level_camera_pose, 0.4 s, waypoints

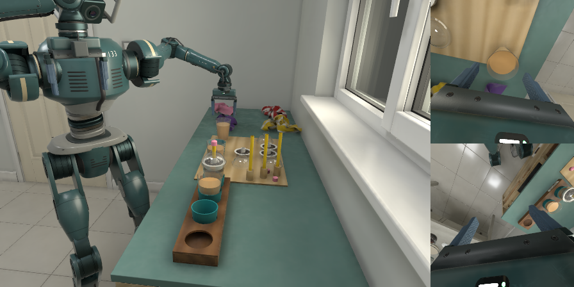R -339 139 746, 0 100 0, 76 0 65, 110. L 48 385 1428, 0 100 0, -99 0 13, 95. Base. Camera 530, 1 36 93, 100 -1 0
R415535437500600500576500565110 L512596607500600500401500513095 B500500500

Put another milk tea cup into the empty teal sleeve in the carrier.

L512607607
